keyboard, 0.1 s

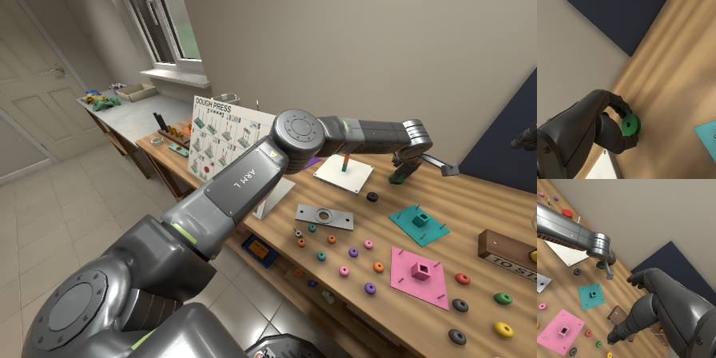R 365 189 194, 0 100 0, 41 0 91, 96, tips 15 -12 123, 21 106 124, 4 106 125, -13 107 122, -28 104 102. L 394 445 448, -8 99 15, -86 1 -51, 37, tips 15 -19 124, 24 -71 126, 6 -72 125, -10 -41 64, -22 -40 58. Base. Head 40 36. Camera 462, -7 68 73, 100 10 0

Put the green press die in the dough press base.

L> x15 index -1 1 0 middle -1 1 0
